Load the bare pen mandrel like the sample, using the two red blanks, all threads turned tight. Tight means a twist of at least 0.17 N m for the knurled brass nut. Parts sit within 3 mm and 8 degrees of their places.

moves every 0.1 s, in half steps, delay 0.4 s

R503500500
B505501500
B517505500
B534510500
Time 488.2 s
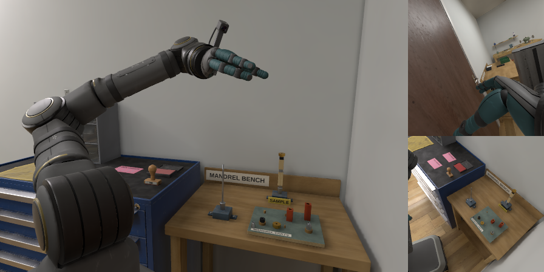C511 R519494349585534459457498410081t513490603i518589604m503590605e423517374

B547514500
B553515500
B551514500
B543512500
B528508500
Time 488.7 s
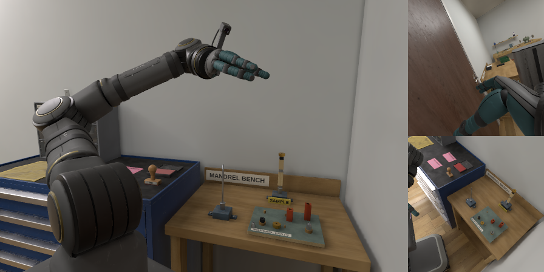C511 R522494357585534459457499410081t513490603i518589604m503590605e425517380

hold
hold
hold
hold
hold
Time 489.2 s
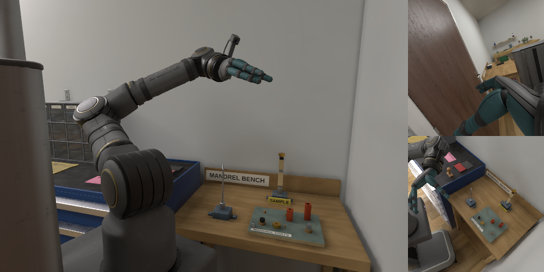C511 R529495379585534459457498410081t513490603i518589604m503590605e433517402

hold
hold
hold
hold
Ri501500500m501500500
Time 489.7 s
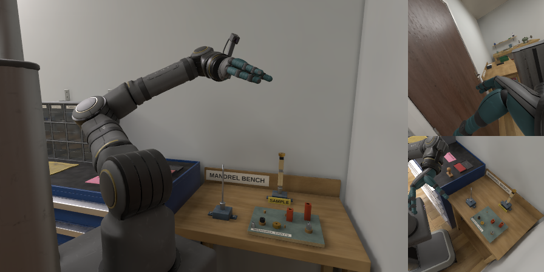C511 R529494377585534459457498410081t513490603i518589604m503590605e433517402

Ri502500500
Rm502500500
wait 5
R501496496501498501500
R501488487501496504500
R500478475504492507500e490470476
R499470460506490511500e485454461
R502464446507486515500e484438445
R509464428507482521500e485430432
R518472412509478528500e490420418
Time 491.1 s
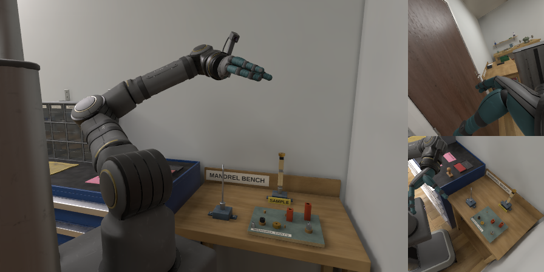C511 R529493376585535461458498409081t513490603i520589604m505590605e432517402

R534488396508476535500e500414405
R549508386505474544500e517408394
R567536382499472552500e535408386
R586566400497466555500e553412382
R601592456499460547500e565422384
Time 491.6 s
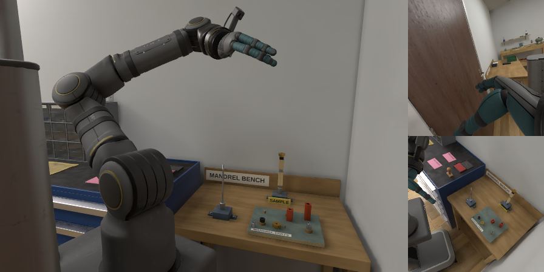C511 R530487363583549473470499405081t513490603i520589604m505590605e429504390

R607608528505454532500e573436393
R602618590509452522500e581450408
R588626630509450517500e589460428
R570634652506448517500e598468450
R546640665505448518500e603474472
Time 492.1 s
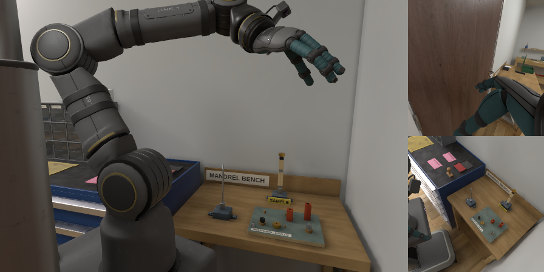C511 R545499345564576492495493400081t513490603i520589604m506590605e437485367

R521644671500448520500e600482494
R497644670499448518500e595488514
R476642663495450517500e585496533
R457636651493452516500
R443628634492456514500
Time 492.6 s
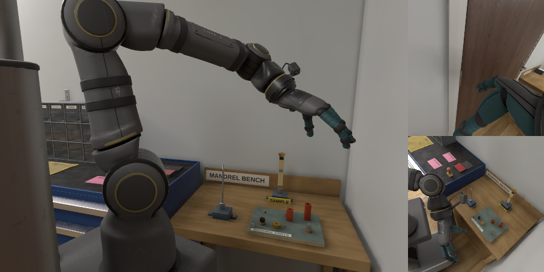C511 R560526373551585516532499405081t513490603i520589604m506590605e456476352

R434616614493460513500
R431604594492464511500e531510558
R435590576492468509500e519512555
R441574557493472507500e509512551
R453558543494478506500e505510538
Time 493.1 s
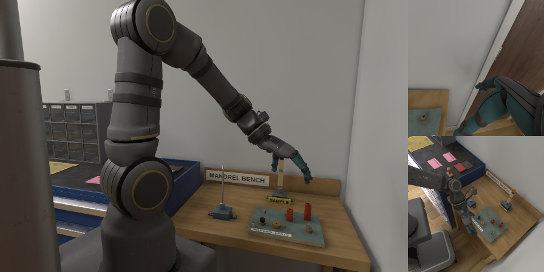C511 R553556405532591526562500422081t513490603i520589604m506590605e474476359

R464542529496484504500
R478526517497490503500
hold
R497504503
hold
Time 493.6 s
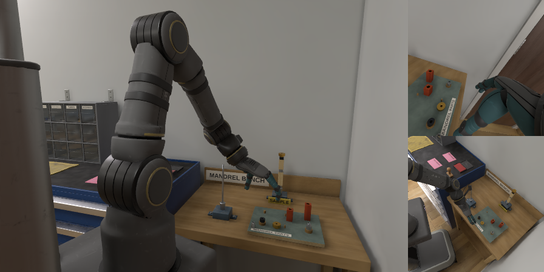C511 R540573419522594526577500437081t513490603i520589604m506590605e479478370

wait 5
R501498499
hold
hold
R503500500
hold
hold
R501506504496492501500t500505501i500492501m500494500
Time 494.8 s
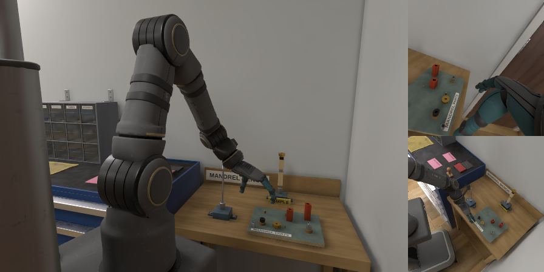C511 R538576421520594526579500439081t513490603i520589604m506590605e479479372

R502516507493484502500t500511501i500486501m500489500
R502528513489472503500t500512501i500486501m500488500
R503538517486462506500t500513500i500489500m500488500
R500548523483452509500t500511500i500489500m500488500
R500554525480446509500t500512500i500489500m500488500
R500552525482448507500t500512500i500489500m500488500
R503546523483452506500t500511500i500495500m500489500
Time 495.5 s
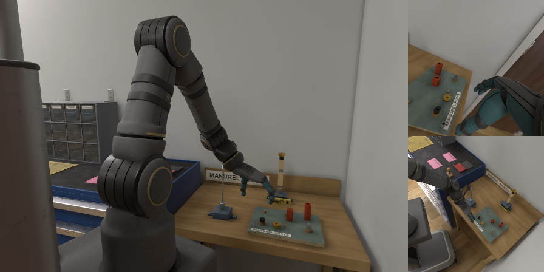C511 R538578422517595524584499445067t513499605i520576606m505580605e480479373

R502534518489464506500t500503500i500495500m500495500
R502526513492474503500t500503500m500496500
R500514508496486501500i500497499
R500506503t501510498i500494499m500494499
Rt500501500i500499500m500499500
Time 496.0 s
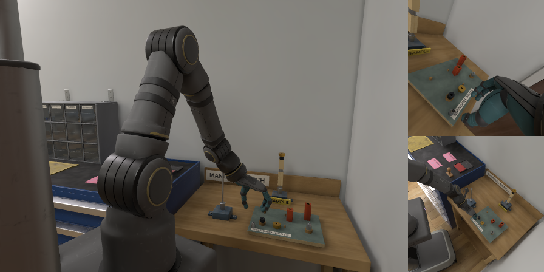C511 R538588426505599515598499478034t513516605i520561606m505562605e484482379

Rt499500500i500501500m500501500
Rt499497500
Rt500499500i500502500
hold
hold
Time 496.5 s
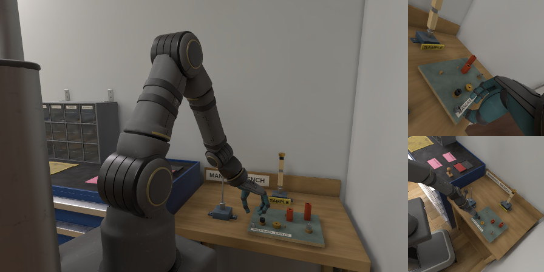C511 R537592428502599512599499490021t513522604i520556605m505556605e486484381

R503518503501500501500
R504538507
R504556510
R503560511
R502552510
R500540508
R501522504
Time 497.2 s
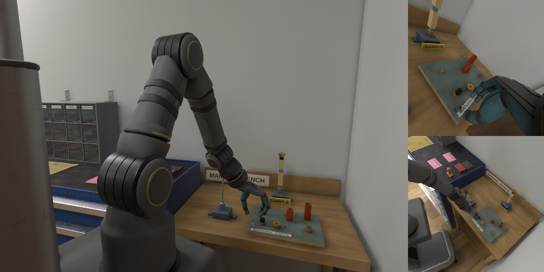C511 R538594428501599512599500490026t513520604i520559605m505559605e486485383

hold
hold
hold
Rt500502500i500498500m500497500
Rt500505500i500496500m500495500
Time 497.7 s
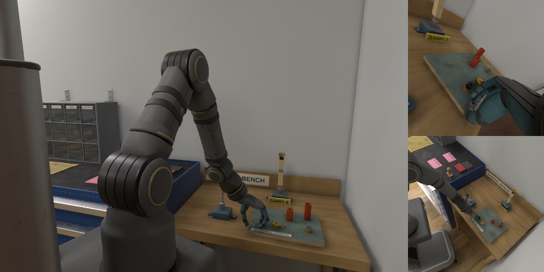C511 R538604430501599512599500490026t513520604i520559605m505559605e489491391

Ri500496500m500495500
Rt500504500i500496500m500495500
Rt500503500i500496500m500495500
Rt500503500i500496500m500495500
Rt500503500i500495500m500495500
Rt500504500i500495500m500495500
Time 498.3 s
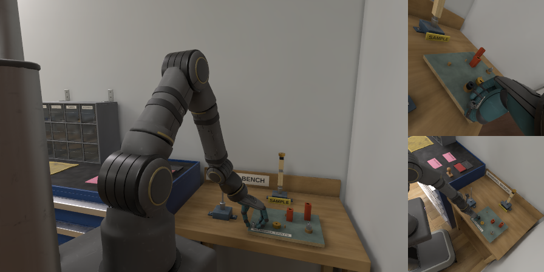C511 R538604430501599512599500490018t513524604i520555605m505554605e489491391

Rt500504500i500495500m500495500
Rt499500500i500495500m500495500
Rt500502499i500499499m500499499
Rt500507498i499498499m500498498
Rt501513496i499497498m499497497
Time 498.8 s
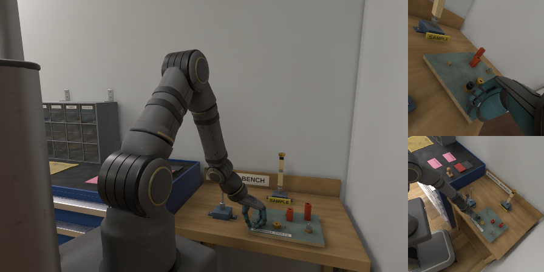C511 R538604430501599512599500490008t513528604i520549605m505547606e489491391

hold
R500496500i499495498m499495498
R500482500i499494498m500495498
R497462503t501509497
R487438513
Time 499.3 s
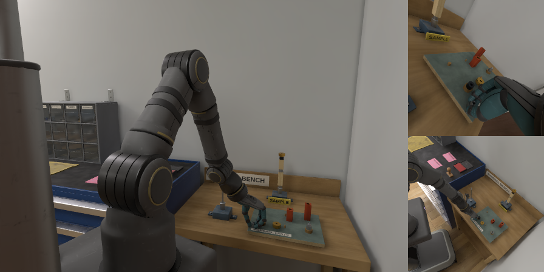C511 R538604430501599512599500490005t513529604i520548605m505546605e489491391

R475424526
R461412540
R453406549
R448402553499500501500
R447400555
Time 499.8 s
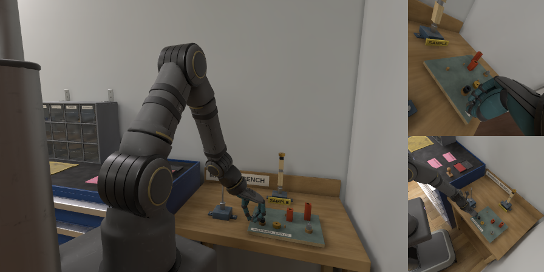C511 R537598431501599512599500490004t513530604i520548605m505546605e488488388

R447400555
R447400555
R448404550
R453412549
R462428539
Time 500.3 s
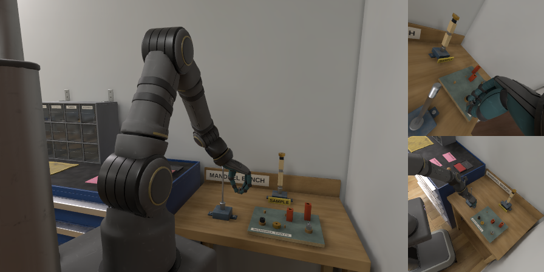C511 R527578442501599512599500489004t513530604i520548605m505546605e481482379

R472446529
R485468516
hold
hold
hold
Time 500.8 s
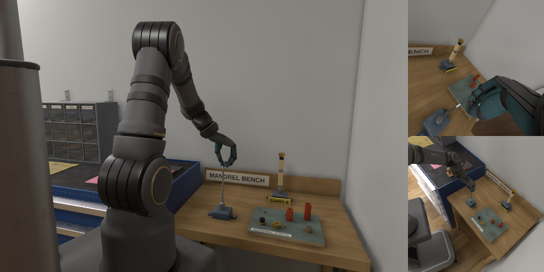C511 R516559452501599512599500490004t513530604i520548605m505546605e477480376

R503500500
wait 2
R503506508
R504512515
R505518518
R503518511
R503516506
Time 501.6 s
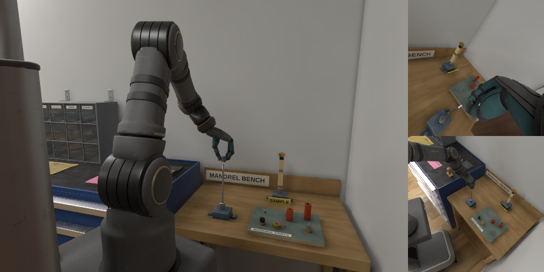C511 R515557453501599512599500490004t513530604i520548605m505546605e477480376

R501514501
hold
R500506500
hold
hold
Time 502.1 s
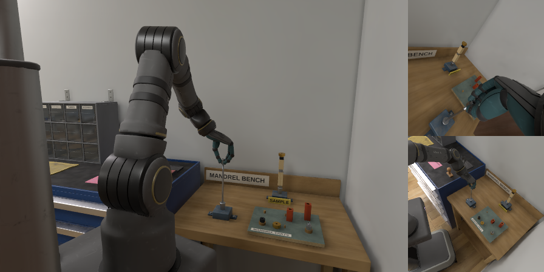C511 R515560456501599512599500490004t513530604i520548605m505546605e478481379

hold
R501510501
R501520501503500500500
R500532500508500500500
R500538497518500498500
R501548496528500497500
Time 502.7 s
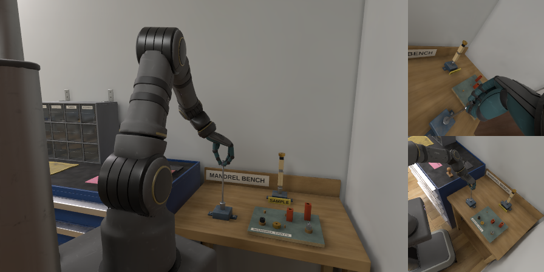C511 R515561456501599512599500490004t513530604i520548605m505546605e478481380

R501558496535500495500
R501566496531500497500
R501572496524500498500
R500576497514500500500
R501578499
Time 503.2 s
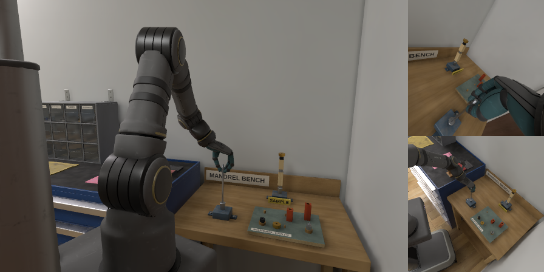C511 R515568456502597523599500490004t513530604i520547605m505545605e478481380

R500576500i498494498m500497499
R501570499
R501554499
R501540499
R501528499
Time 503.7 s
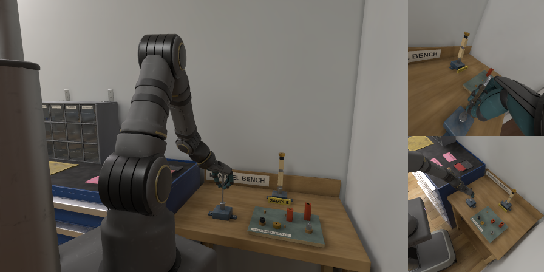C511 R515584456504593536599500490004t514529604i520547605m505545605e478484385

R501522499
hold
hold
hold
hold
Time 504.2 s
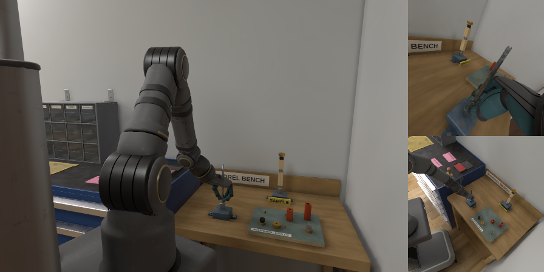C511 R515594456504593536599500490005t514530604i520548605m505545605e478489392

R500502500t499505499i500497499m500499500
Rt500501500i500500501m500500501
Rt500499500i500501500m500501500
Rt500499500i499502500m500502500
Rt500498499i500502499m500503500
Rt500497500i500503500m500504501
Rt500491500i500510499m500514501
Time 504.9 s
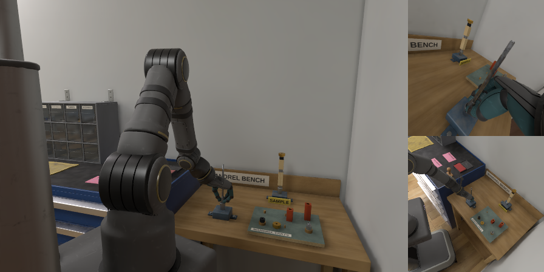C511 R515595455504593536599500490005t514529604i520548606m505545604e479489393

Rt499488500i500513499m500520501
Rt499492500i500510499m500518500
Ri500505500m500507500
Rt500499500m500500501
Rm500497501
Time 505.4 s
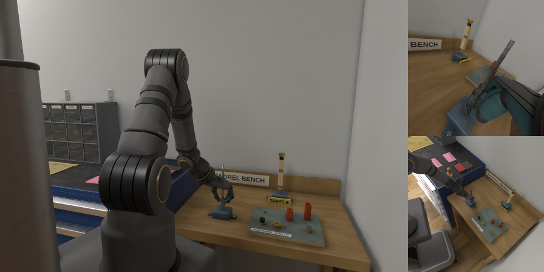C511 R515595455504593536599500490014t514524604i520553606m505550604e479489393

R504496490
R505486472
R525478457500502500500
R554472450500504500500
R588472449500508500500
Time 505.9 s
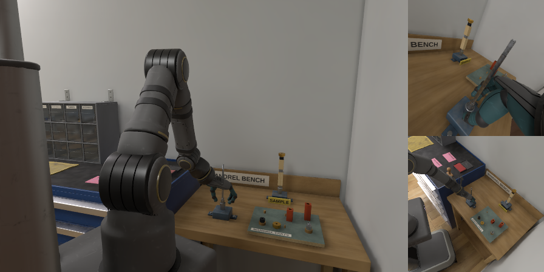C511 R515595456504593536599500490035t513516604i520563605m505564605e479489393

R612470450500510500500
R622472454500510500500
R628476460500510500500
R631482468500510500500
R634488477500510500500
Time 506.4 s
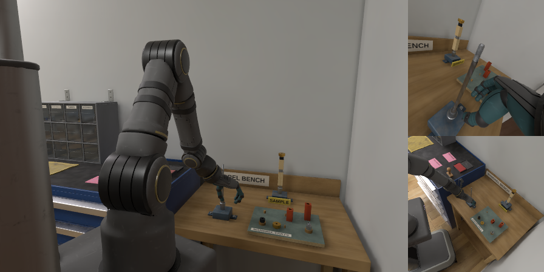C511 R522591448504593536599500488034t513516604i520563605m505563605e480486387

R634494482500510500500e558524506
R636496487501510499500
R633498489501510499500
R631498491501508499500
R614498494501508499500
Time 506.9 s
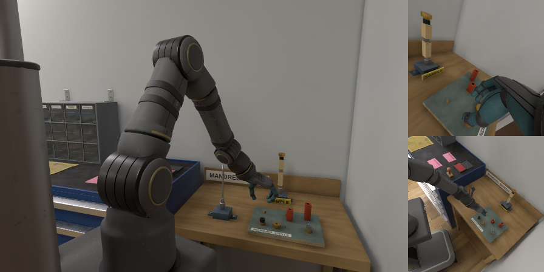C511 R549587440507593535598500481034t513516604i520563605m505563605e487486384

R592498494
R559498496500504500500
hold
hold
R503500500
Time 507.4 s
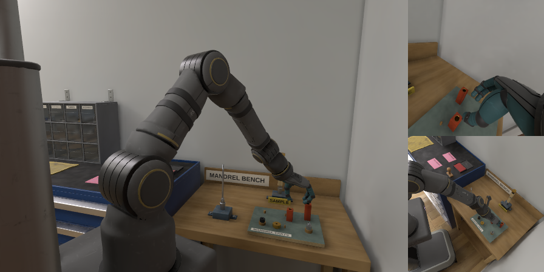C511 R577586437509593535597500474034t513516604i520563605m505563605e501493386

hold
hold
hold
hold
R500512506501500499500
R503528511
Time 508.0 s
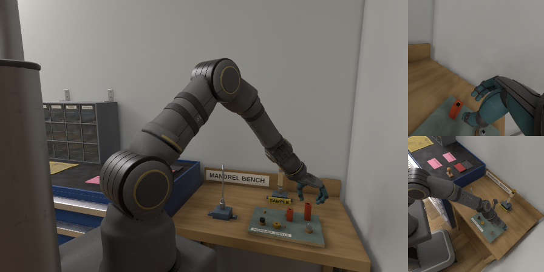C511 R584586437510593535596500472034t513516604i520563605m505563605e506496385

R506544520
R507550524
R507548521
R506542520
R504534515
R504526513
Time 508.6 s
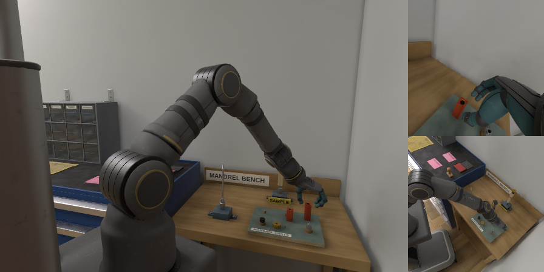C511 R585591439510593536596500472034t513516604i520563605m505563605e506499388

R503516508
hold
hold
hold
Rt500502500i500498500m500497499
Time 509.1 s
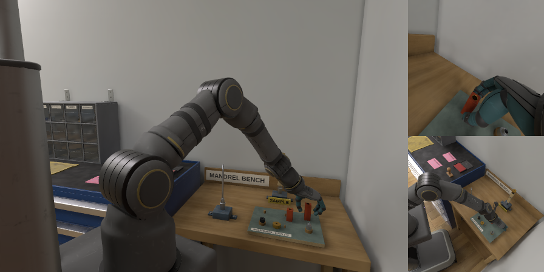C511 R586599443510593536596500472034t513516604i520563605m505563605e508506393

Rt500504500i500496500m500495499
Rt500504500m500495500
Rt500504500i500496500m500496500
Rt500504500i500496500m500496500
Ri500496500m500495500
Rt500504500i500496500
Rt500504500i500496500m500496500
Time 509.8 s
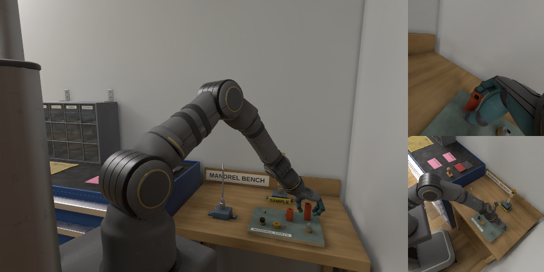C511 R586600443510593536596500472028t513519604i520560605m505559605e508507394

Ri500496500m500495500
Rt500499500i501500500m501500500
Rt500504499i500499500m500499499
Rt500509498i499498499m500497498
R500496500t501511497i499496499m499495498
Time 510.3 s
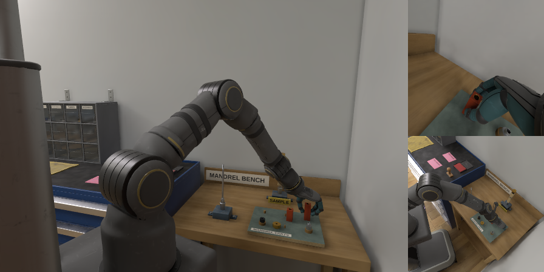C511 R586600443510593536596500472017t513524605i520554605m505553605e508507394

R497478500
R492456500t501510497i500495498m500494498
R469434503
R444422507e463438469
R418416513500502500500i499495499e449430467
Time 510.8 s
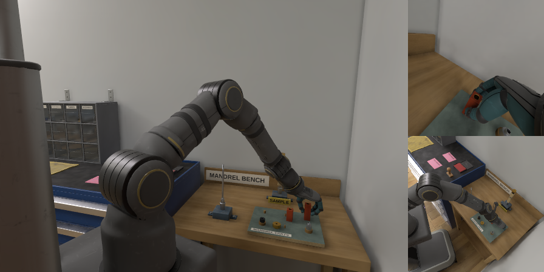C511 R586599443510593536596500472015t513525604i520554605m505553605e508507394

R404412513
R394412514
R390414516
R387418516
R384424516499502501500
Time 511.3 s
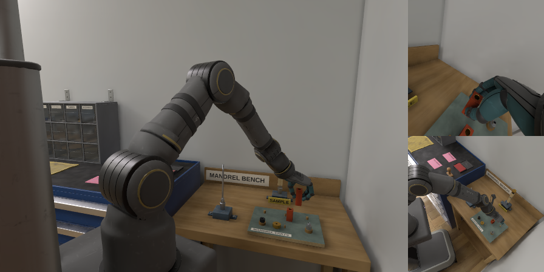C511 R576585445511593536596500472015t513525604i520553605m506552605e503497389

R381430516
R377436517
R374442517500502503500
R373446519
R374452517500502500500
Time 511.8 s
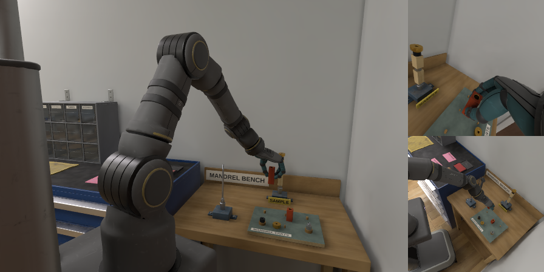C511 R553568448511593536596499471015t513525604i520553605m506552605e489484380

R381456516500502500500
R401464513
R428472511499502501500
R459484508
hold
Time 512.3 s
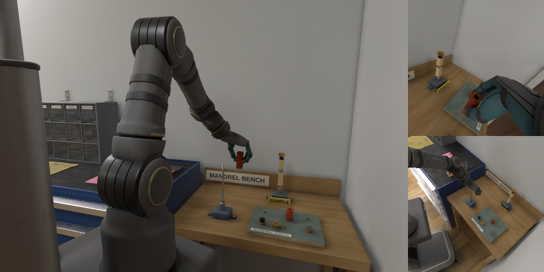C511 R524555452512593536595500470015t513525604i520553605m506552605e476478372

hold
hold
hold
hold
hold
